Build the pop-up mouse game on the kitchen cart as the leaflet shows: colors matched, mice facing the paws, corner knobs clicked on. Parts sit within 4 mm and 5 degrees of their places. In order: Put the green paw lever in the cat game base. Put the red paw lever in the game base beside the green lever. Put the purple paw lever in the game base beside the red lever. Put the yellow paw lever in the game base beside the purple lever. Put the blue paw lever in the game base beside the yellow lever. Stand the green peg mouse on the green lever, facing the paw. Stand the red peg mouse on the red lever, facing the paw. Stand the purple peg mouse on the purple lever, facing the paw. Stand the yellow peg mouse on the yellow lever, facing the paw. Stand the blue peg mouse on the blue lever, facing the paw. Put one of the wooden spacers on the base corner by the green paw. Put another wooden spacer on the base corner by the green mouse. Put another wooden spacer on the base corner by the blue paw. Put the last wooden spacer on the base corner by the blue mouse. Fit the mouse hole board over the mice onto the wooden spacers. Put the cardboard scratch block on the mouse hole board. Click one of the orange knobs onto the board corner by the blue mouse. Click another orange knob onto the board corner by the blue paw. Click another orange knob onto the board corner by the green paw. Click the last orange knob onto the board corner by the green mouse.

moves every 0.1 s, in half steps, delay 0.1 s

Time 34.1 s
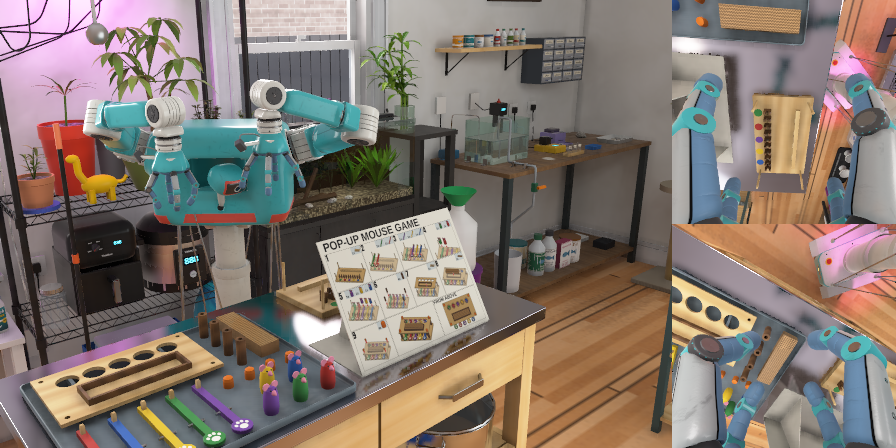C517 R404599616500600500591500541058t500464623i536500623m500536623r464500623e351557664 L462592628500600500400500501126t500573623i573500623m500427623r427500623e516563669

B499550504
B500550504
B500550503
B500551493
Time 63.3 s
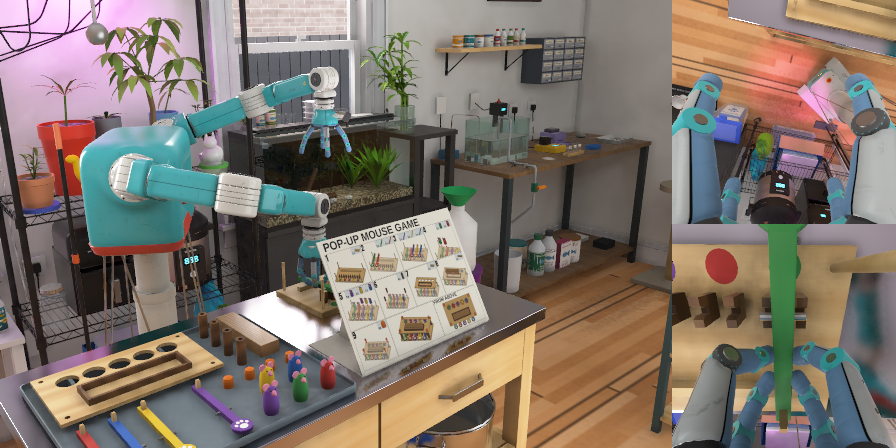C517 R486665648501600500400501505020t500483622i516500622m500516623r482500623e446590591 L491591738500600500512500401126t500573623i573500623m500427623r427500623e434558778

R497516499i483499490m500482489r518499490
R497514499i483499491m500481489r518499491
hold
hold
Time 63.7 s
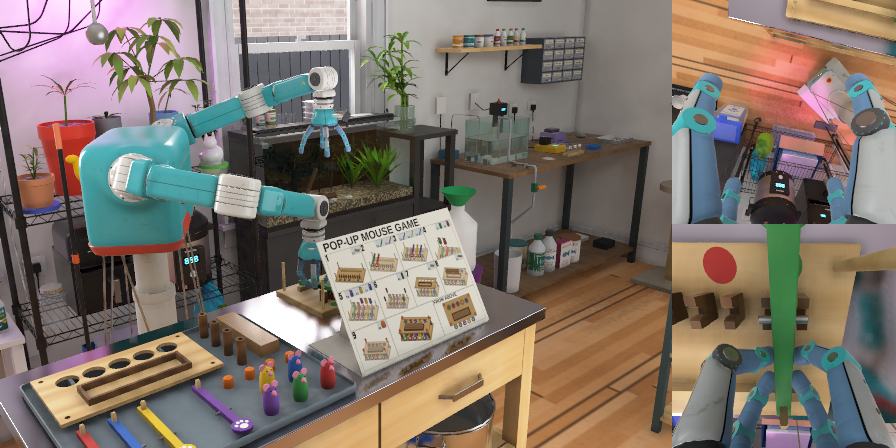C517 R486666648502600500400502505020t500483622i516500622m500516623r482500622e446590591 L491591738500600500512500401126t500573623i573500623m500427623r427500623e434558778

R497486499
R498464501500500500500
R501466502499500498500
R496484502
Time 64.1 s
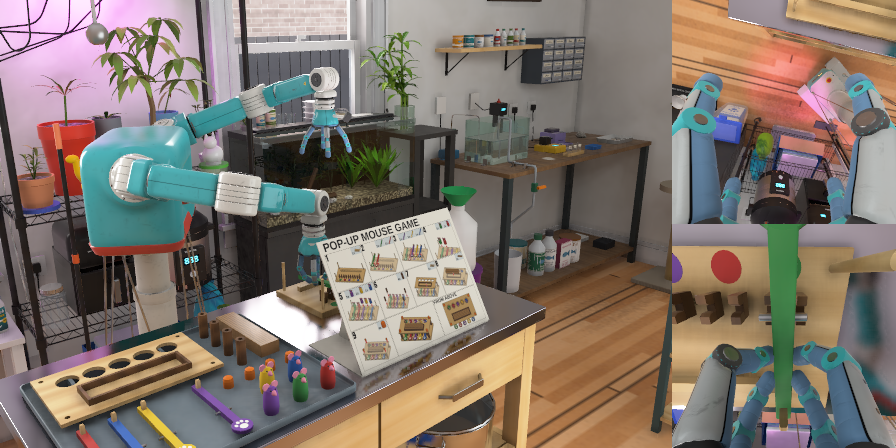C517 R486661648502600500400502505020t500482622i516500622m500516623r482500623e446588591 L491591738500600500512500401126t500573623i573500623m500427623r427500623e434558778

hold
hold
hold
hold
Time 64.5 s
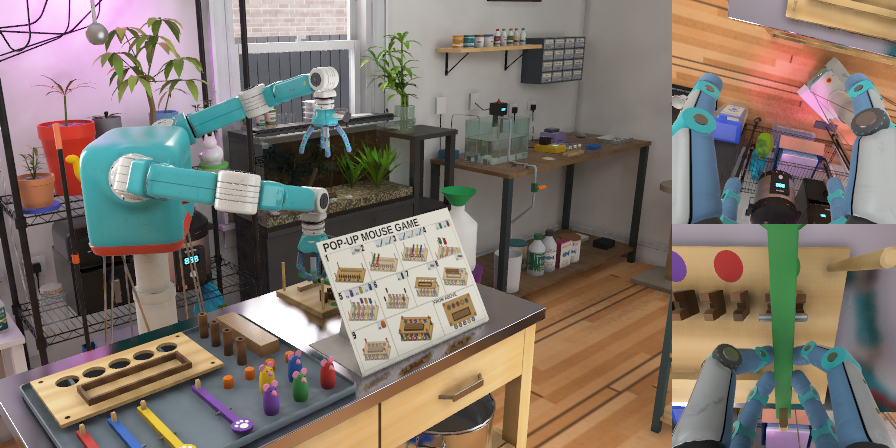C517 R486661648502600499400502505020t500482622i516500622m500516623r482500623e446588591 L491591738500600500512500401126t500573623i573500623m500427623r427500623e434558778

R498500496506500508500
R502506495512502517500
R500510496510502513500
R497512499
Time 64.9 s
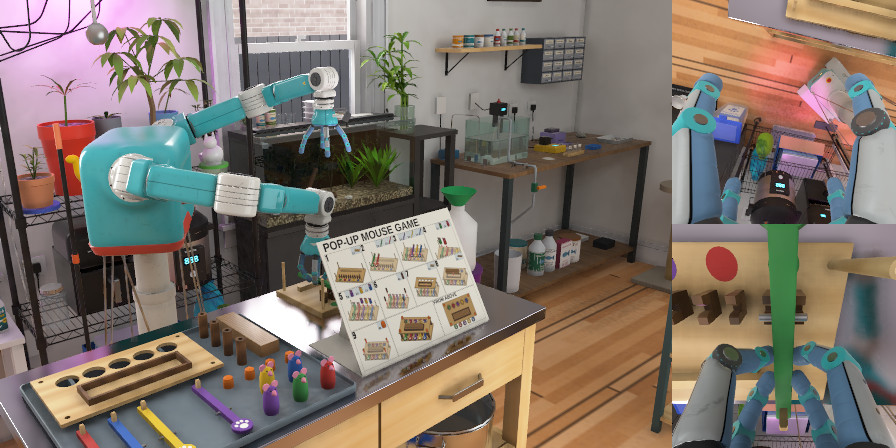C517 R486663648493600506400493506020t500482622i516500622m500516623r482500623e446590590 L491591738500600500512500401126t500573623i573500623m500427623r427500623e434558778

R497510499
R497510499
R498512501
R498516501
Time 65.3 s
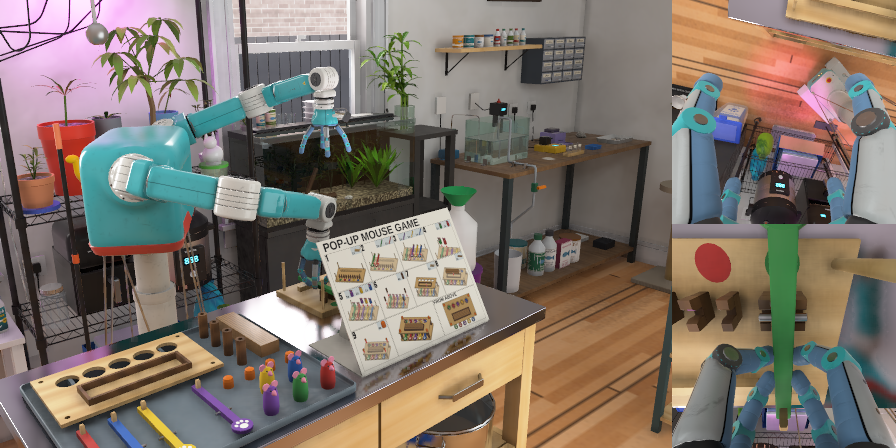C517 R486666648493600506400493506020t500482622i516500622m500516623r482500623e446592591 L491591738500600500512500401126t500573623i573500623m500427623r427500623e434558778

R497512499
R497506499
hold
Ri483499492m501481490r518499491
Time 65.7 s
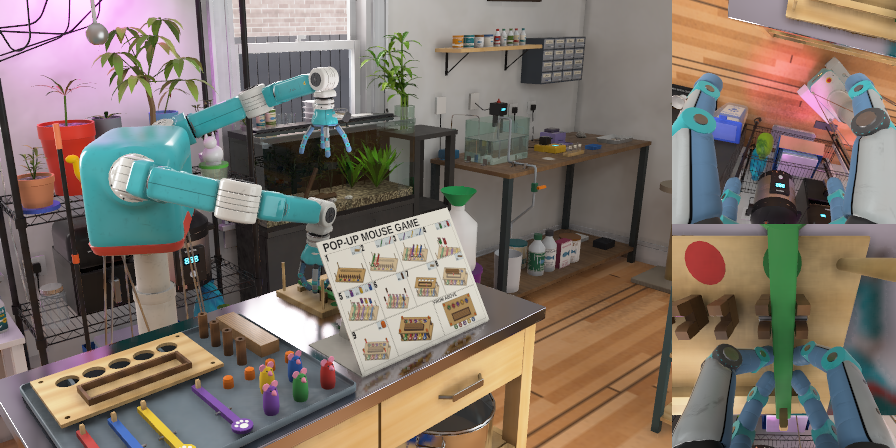C517 R486668648493600506400493506020t500482622i516500622m500516622r482500623e446593591 L491591738500600500512500401126t500573623i573500623m500427623r427500623e434558778

hold
hold
Rt500506497i491499496m501490495r509499496
Rt500501500i500500499m500499500r501500500
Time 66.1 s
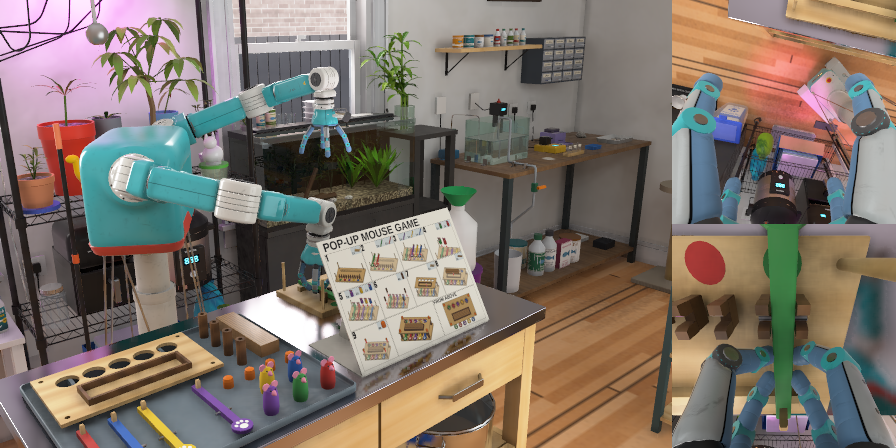C517 R486668648493600506400493506020t500482622i516500622m500516623r482500623e446593591 L491591738500600500512500401126t500573623i573500623m500427623r427500623e434558778

Rt500499500i501500500m500501500r499500500
R497492499t500497500i502500500m500503500r497500500
R497468499t500496500i503500500m500503500r496500500
R499438498t500492500i509500500m500510500r492500500
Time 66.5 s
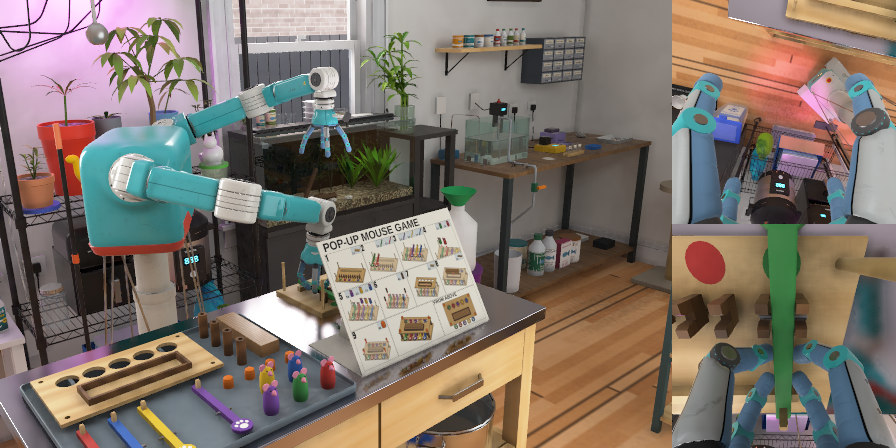C517 R486665647493600506400493506027t500479623i519500623m500519623r479500623e446591590 L491591738500600500512500401126t500573623i573500623m500427623r427500623e434558778

R494414492t500484500i520500499m500519499r482500499
R484406483t500487501i516500501m500516500r486500500
R464420459t500492500m500510500r491500500
R445446435t500498500
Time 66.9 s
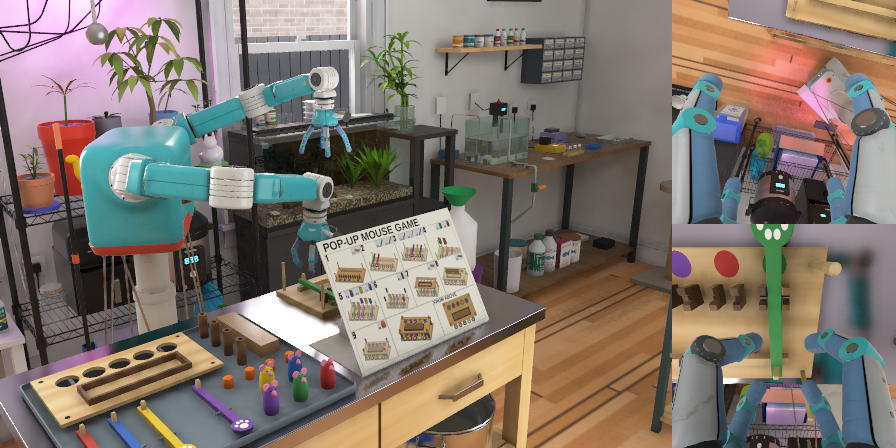C517 R482647643494600506400493506057t500464623i535500623m500535623r465500623e441582584 L491591738500600500512500401126t500573623i573500623m500427623r427500623e434558778

R434468420i501500500e434464429
R431484417497500499500
R431490419
R431490419
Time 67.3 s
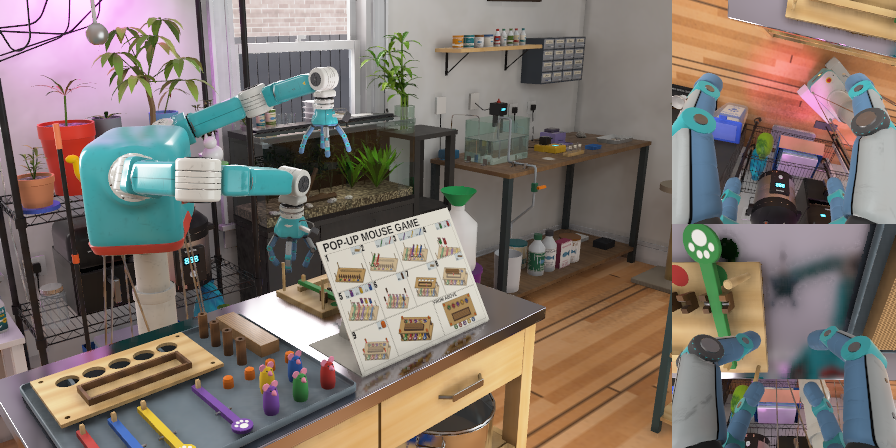C517 R467643625495600505400494506058t500464623i536500623m500536623r464500623e425575568 L491591738500600500512500401126t500573623i573500623m500427623r427500623e434558778

R432490416500500500500
R432490416
R434490415497502499500
R440490413
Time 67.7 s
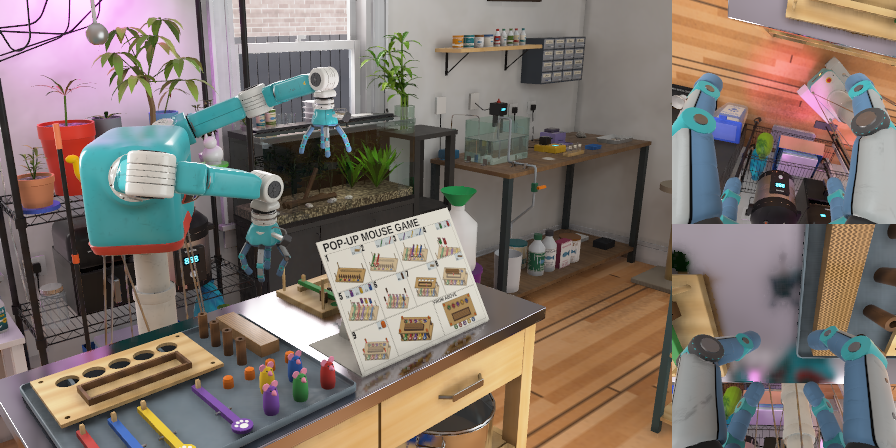C517 R453641606496600504400495507058t500464623i536500623m500536623r464500623e403569558 L491591738500600500512500401126t500573623i573500623m500427623r427500623e434558778

R444492409
R447492405499500498500
R451490404
R453490403497500499500e417478506
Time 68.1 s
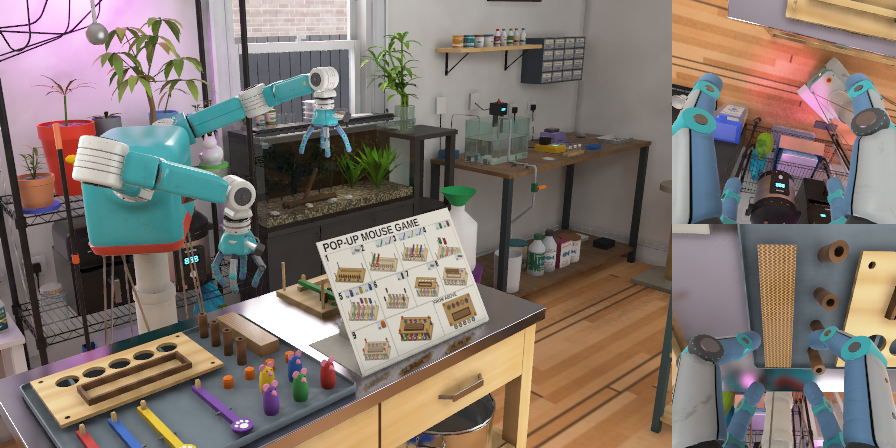C517 R441640586497600504400497507058t500464623i536500623m500536623r464500623e381561556 L491591738500600500512500401126t500573623i573500623m500427623r427500623e434558778

R455492402e425484509
R455492402497500499500e433484512
R454492405e440484513
R454490405497500499500
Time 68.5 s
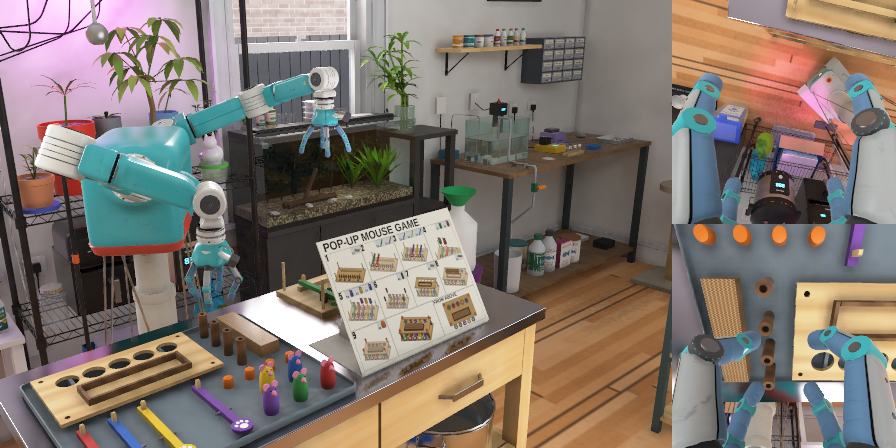C517 R431639564498600502400498507058t500464623i536500623m500536623r464500623e366557559 L491591738500600500512500401126t500573623i573500623m500427623r427500623e434558778

R453490403
R455492404497500499500
R455492404
R453490403497502499500e478504505
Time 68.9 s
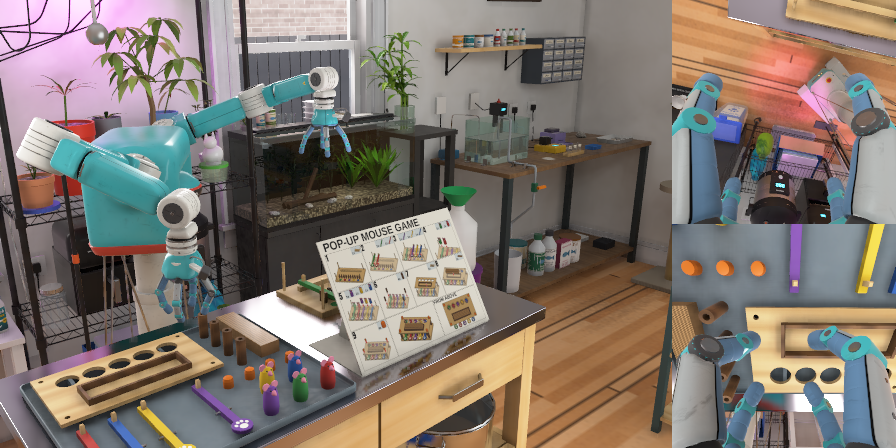C517 R421637543499600501400499507058t500464623i536500623m500536623r464500623e359555561 L491591738500600500512500401126t500573623i573500623m500427623r427500623e434558778

R453490403e483508501
R453492403e492510497
R455492404
R455492404
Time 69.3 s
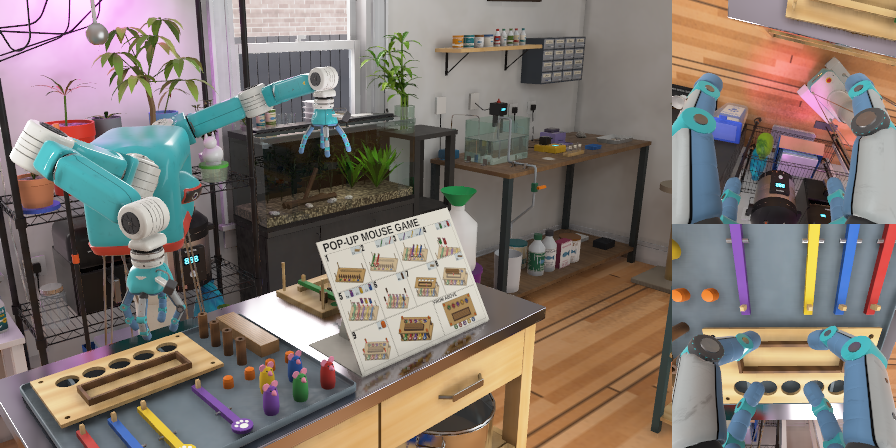C517 R411636521499600501400499508058t500464623i536500623m500536623r464500623e357557561 L491591738500600500512500401126t500573623i573500623m500427623r427500623e434558778

R455492404497500499500
R454490405
R453490403
R455492404500500500500
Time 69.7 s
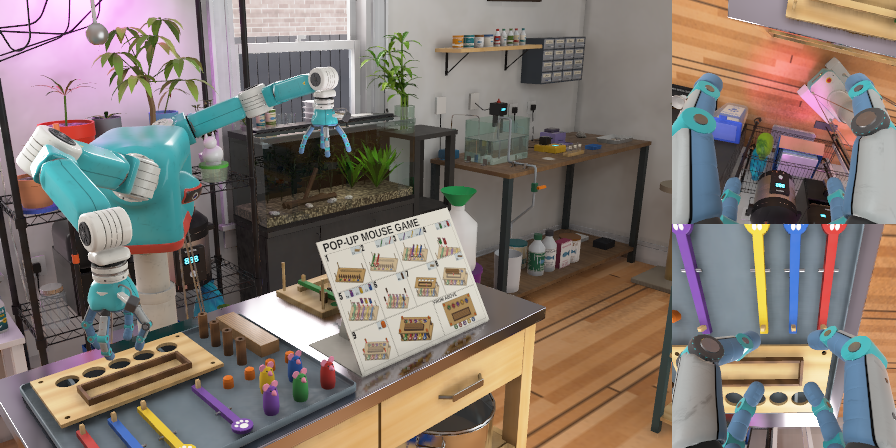C517 R401634500500600500400500508058t500464623i536500623m500536623r464500623e363561558 L491591738500600500512500401126t500573623i573500623m500427623r427500623e434558778

R462494418
R470492437
R481492462
hold
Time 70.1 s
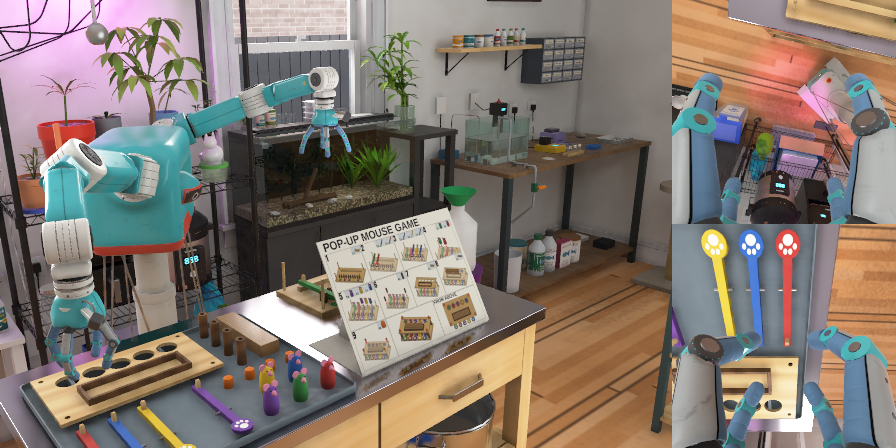C517 R395633486501600501400501508058t500464623i536500623m500536623r464500623e375567554 L491591738500600500512500401126t500573623i573500623m500427623r427500623e434558778

R497498499498500501500
hold
hold
hold
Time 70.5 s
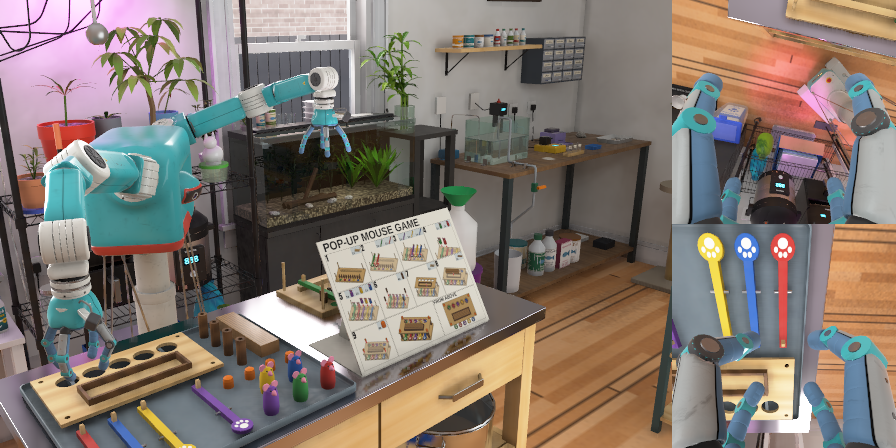C517 R395633486500600500400500508058t500464623i536500623m500536623r464500623e375567554 L491591738500600500512500401126t500573623i573500623m500427623r427500623e434558778

hold
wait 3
R498504501 L498502501
R498518501e516508502 L498516501e501520502
R498534501e526522504 L500532500e502540499
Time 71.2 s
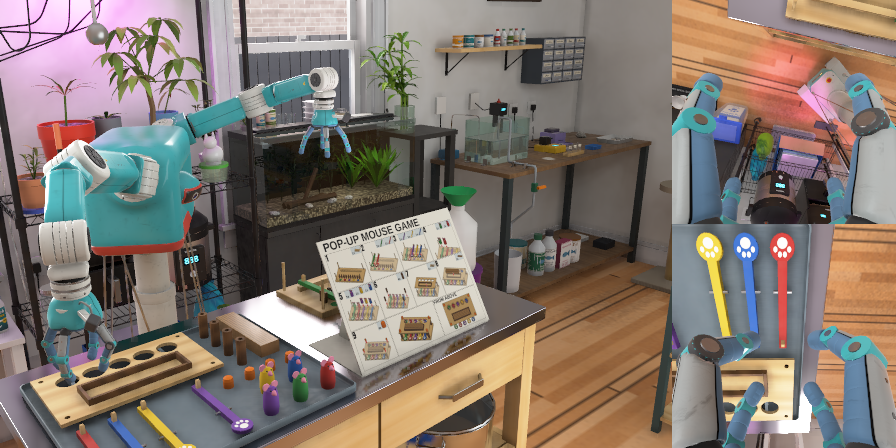C517 R395635486500600500400500508058t500464623i536500623m500536623r464500623e376567555 L491593738501600500512500401126t500573623i573500623m500427623r427500623e434560779

R498542501501500502500e525534502 L500540500e502548499
R498538501e518534501 L499534498e502542499
R496526500e513524501 L497524499e503530501
Re512508501 Le501512502
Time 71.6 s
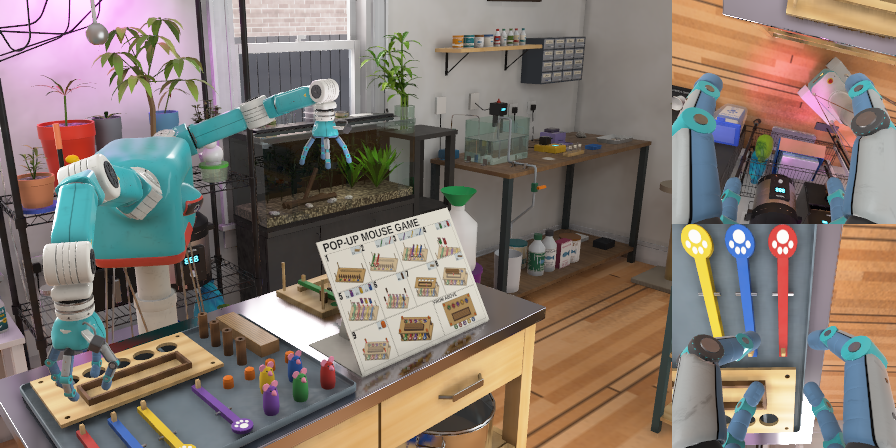C517 R395644486500600500400500508058t500464623i536500623m500536623r464500623e380574555 L491601738500600500512500401126t500573623i573500623m500427623r427500623e434569778

R496500500
hold
hold
R500520500
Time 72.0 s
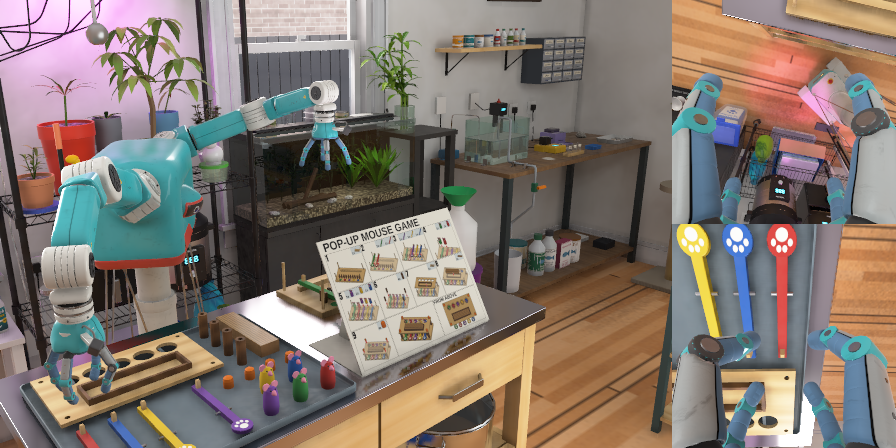C517 R395644486500600500400500508058t500464623i536500623m500536623r464500623e381573555 L491601738500600500512500401126t500573623i573500623m500427623r427500623e434569778

R500546500
R497568499
R497578499
R498570501
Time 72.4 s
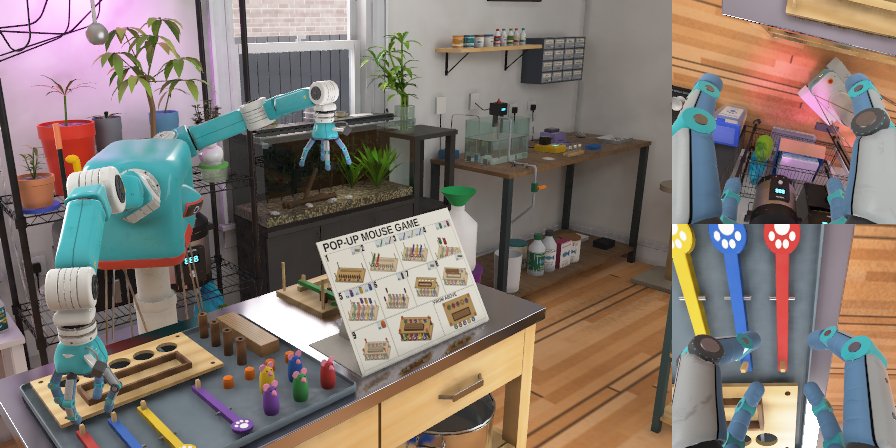C517 R395658486500600500400500508058t500464623i536500623m500536623r464500623e384580553 L491601738500600500512500401126t500573623i573500623m500427623r427500623e434569778

R498556501
R498530501
R498508501
hold
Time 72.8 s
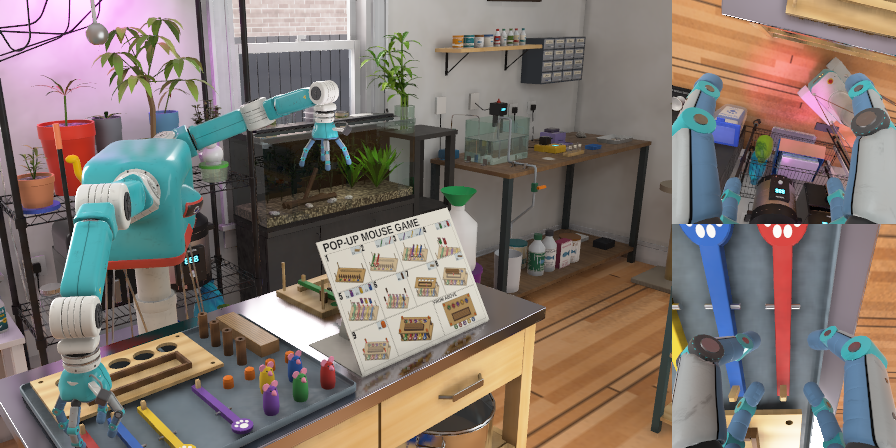C517 R395666486500600500400500508058t500464623i536500623m500536623r464500623e386585553 L491601738500600500512500401126t500573623i573500623m500427623r427500623e434569778

hold
R500506500t500504500i496500500m500496500r504500500
R502514499i495500500m500495500r505500500
R500518500t500505500i495500500
